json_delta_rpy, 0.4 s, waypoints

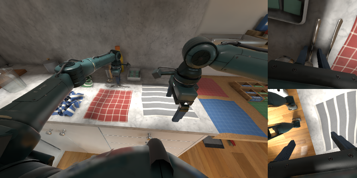R 360 -86 1074, 1 1 -100, 99 11 1, 110. L 646 255 933, 3 1 -100, -99 -13 -3, 30. Base. Head 12 42. Camera 111 17 1362, 73 15 -67, 21 -98 0

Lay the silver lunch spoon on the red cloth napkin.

{"right": {"position": {"x": 0.0, "y": -0.5, "z": 0.4}, "rotation": {"roll": 0.7, "pitch": -0.5, "yaw": 0.0}}, "left": {"position": {"x": 0.2, "y": 0.8, "z": 1.2}, "grip": 0.20}, "base": {"forward": -0.2, "left": 0.1, "turn_left": 0.0}, "head": {"pan": 0.2, "tilt": 0.0}}
